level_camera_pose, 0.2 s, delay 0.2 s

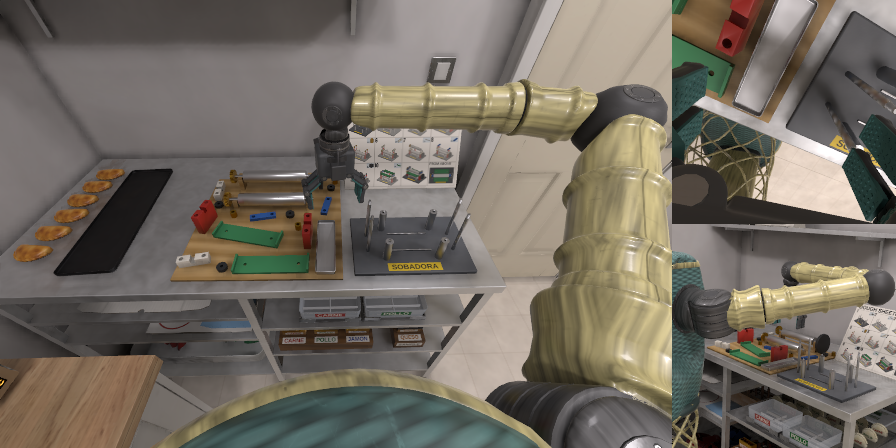R -4 443 522, 0 100 -1, 98 0 19, 112. Base. Head -19 45. Camera 1498, 0 71 70, 100 0 0
R499611380500600499598500519112 B500500500 E500500

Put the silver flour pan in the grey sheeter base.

R499615380500600499599500515073
